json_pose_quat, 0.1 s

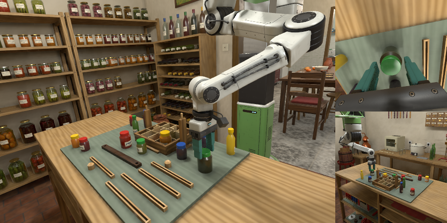R 659 137 90, 0 0 -100, 100 -1 0, 59. Base. Camera 1138 503 430, -63 -72 -29, -73 68 -9
{"arm": {"position": [0.659, 0.137, 0.090], "rotation": [0.000, 0.711, 0.703, 0.002], "gripper": 0.059}, "base": [0.000, 0.000, 0.000]}

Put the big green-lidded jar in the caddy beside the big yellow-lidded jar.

{"arm": {"gripper": 0.021}}
